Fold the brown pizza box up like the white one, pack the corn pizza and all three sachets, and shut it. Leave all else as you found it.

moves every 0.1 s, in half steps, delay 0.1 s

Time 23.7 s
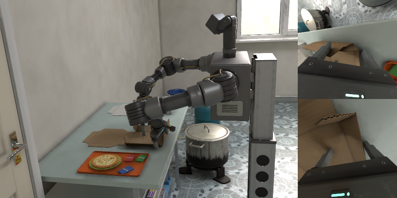C518 R485702720501600503541497591095e525604752 L507692665512584553443549434096e482615571

R530522477506586495500 L496492541496492495500e498492544
R523522480505566493500e489510481 L495492531498488494500
R515520487505542493500e489500481 L490494525498484491500
R509520495505522493500e489502481 L483494523497476487500
L477498522490472488500
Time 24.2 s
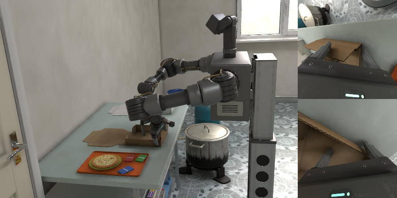C518 R491702715503600502587497549096e526606753 L506691672512586551450549429097e482614580

L478504524479472491500
L476510524471472494500
L474516522466468495500
L472524519466468498500
L472528516469470501500
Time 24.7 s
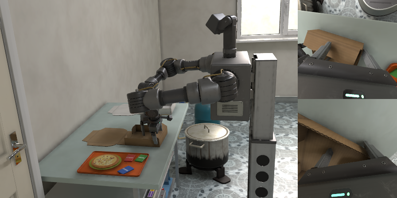C518 R491702715502600502589497546096e526606753 L502692676509593535473536411096e483609594

L481528511471478504500
L492528507474488507512
L505526496471484506500
L514522480466470506514e529492567
L529516478471446504500e526482557
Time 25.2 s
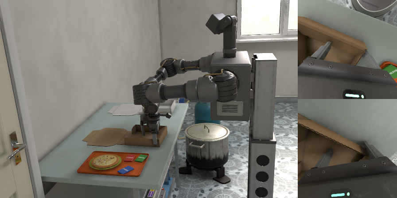C518 R491702715502600502589497545096e526606753 L499696677503599513489513401100e488607613

L546514486484422500500e520494544
L560514499493406498500e518504532
L564516510497398497500e519516531
L564514522499392498500e525510542
L563510530497392497487e528512542
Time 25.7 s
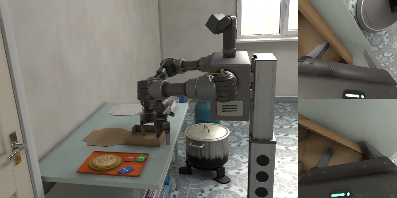C518 R491702715502600502589497545095e526606753 L510698676499600501555502416110e493606622

L553506531498406494500e528510542
L536504530498426494464e523498533
L516502521498454494500
L499500511499480493460
L491500505498496491500
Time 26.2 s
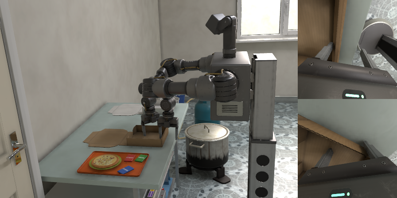C518 R493702714503600501588497548095e526606754 L517698683496600501597504477078e498606631

L487502503498502491464
L484502503498502494500
L487504503498502494466
L491504502
L500502500
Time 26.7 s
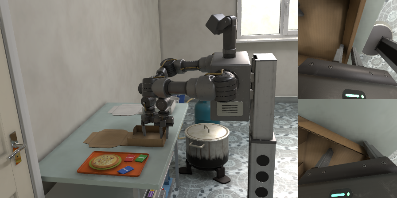C518 R493702714503600501587497549095e526606754 L511698685498600501598502479019e498605631

hold
hold
hold
hold
R498520510
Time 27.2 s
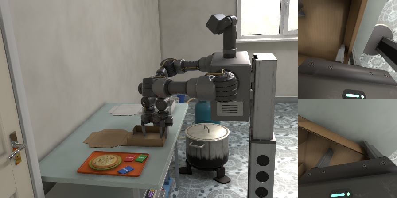C518 R492702714503600501588497548095e526606753 L510698685498600501598503478018e498605631

hold
L504500499498500494500
L510494496
L512492495
hold
hold
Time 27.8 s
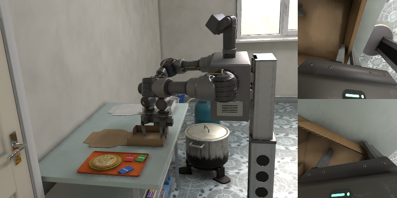C518 R492702714504600501588497548095e526606753 L511697685497600501598503479015e498605631

L507496496498500494500
hold
hold
hold
R493504514506480495500 L504500499
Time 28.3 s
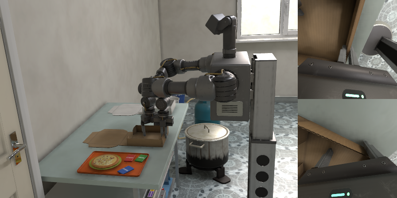C518 R492702714503600501588497548095e526606754 L511697685498600501598502479009e498605630

R489484515506458495500 L504502499
R491444511506464495500e488438486 L502504499
R502406499502496499500e497414500 L499506498e501504502
R531412487491548505500e529440543 Le503502503
R557448480479592510500e555488576 Le500502500
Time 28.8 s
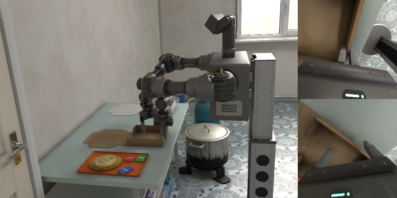C518 R491692716504600504577495564096e525595753 L511697685499600501598501479009e498605630

R562490486482614507500
R553516491492614499500
R530528492498574494500 L499508498
R509526495499530496500
R500526500 L497510497
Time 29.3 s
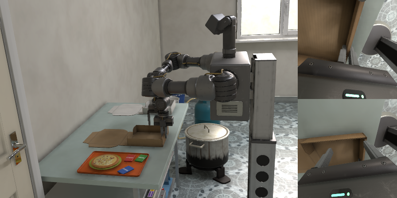C518 R503688712498600493599501488096e534598765 L511697685499600501598501479009e498604631

R501524502500500500500 L497512497
R500528500 L497514497
R500532500
R500532503 L497516497
hold
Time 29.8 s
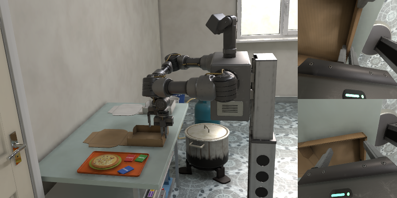C518 R503690712500600493599499485095e533600764 L511697685499600501598501479009e498604631

hold
R500520503 L497510497499500498495
R500510503 L497506497
R500508503
R500510503
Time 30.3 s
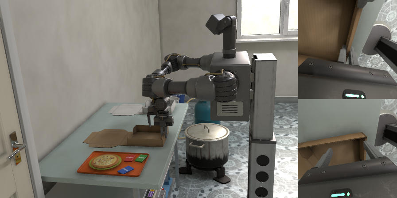C518 R503691712502600493599497486095e533600764 L511697685499600501598501479009e498604631

R501516502 L497510497
R501524502 L497514497
R500530503 L497518497
R500534503 L497520497
R500536503 L497522497
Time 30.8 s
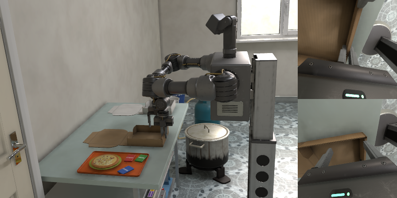C518 R503690712500600493599499485095e533600764 L511697685499600501598501479009e498605631

hold
hold
L497518497
hold
hold
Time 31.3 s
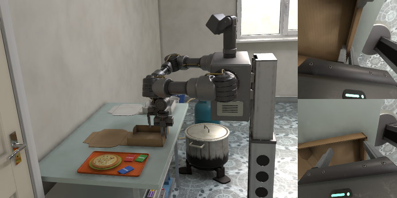C518 R503691712502600493599497485095e533601763 L512698685500600501598500479009e498605631

hold
hold
L497502503
hold
hold
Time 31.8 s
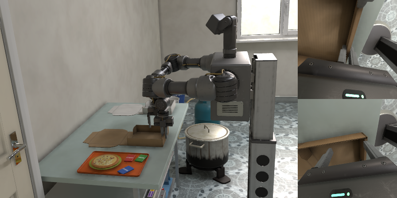C518 R503691712502600493599497485095e533601763 L512698685500600500598500479009e498605631

hold
hold
hold
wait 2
L498502501500500500511
hold
